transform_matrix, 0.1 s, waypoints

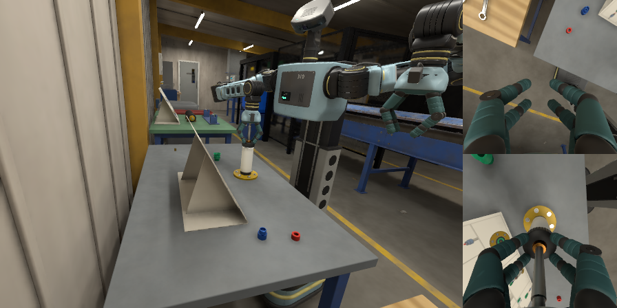R 305 -39 174, 0 0 -100, -90 44 0, 30, tips 19 -23 130, 19 23 130, -19 23 130, -19 -23 130. L 231 491 330, 0 0 -100, 20 -98 0, 26, tips 19 22 131, 19 -21 130, -19 -22 130, -19 21 130. Base. Camera 817 717 401, -47 -83 -31, -88 47 6
right matrix: -0.444 -0.896 0.001 0.305 -0.896 0.444 -0.002 -0.039 0.002 -0.001 -1.000 0.174; gripper: 0.030; thumb: 0.019 -0.023 0.130; index: 0.019 0.023 0.130; middle: -0.019 0.023 0.130; ring: -0.019 -0.023 0.130
left matrix: 0.979 0.202 0.000 0.231 0.202 -0.979 -0.001 0.491 0.000 0.001 -1.000 0.330; gripper: 0.026; thumb: 0.019 0.022 0.131; index: 0.019 -0.021 0.130; middle: -0.019 -0.022 0.130; ring: -0.019 0.021 0.130
base: 0.000 0.000 0.000

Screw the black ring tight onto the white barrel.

right matrix: -0.456 -0.890 -0.004 0.305 -0.890 0.456 -0.002 -0.040 0.003 0.002 -1.000 0.191; gripper: 0.062; thumb: 0.019 -0.038 0.131; index: 0.019 0.041 0.131; middle: -0.019 0.041 0.130; ring: -0.019 -0.040 0.130
left matrix: 0.981 0.196 0.005 0.281 0.196 -0.981 0.001 0.457 0.005 0.000 -1.000 0.248; gripper: 0.032; thumb: 0.019 0.025 0.131; index: 0.019 -0.024 0.131; middle: -0.019 -0.024 0.131; ring: -0.019 0.024 0.131
